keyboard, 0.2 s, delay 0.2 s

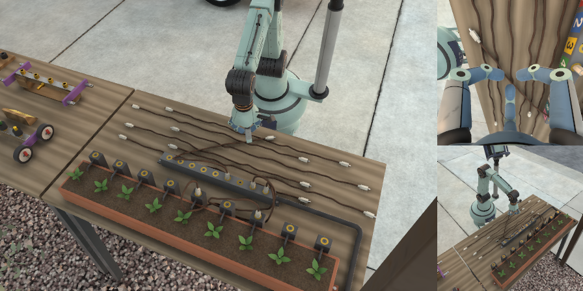R 70 934 831, 11 99 8, -81 13 -56, 22, tips 0 -19 133, 16 10 132, -17 10 132. Base. Camera 1908, -3 77 64, 100 3 0

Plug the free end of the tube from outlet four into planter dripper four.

> d17 f12 w25 i3 e8 l7
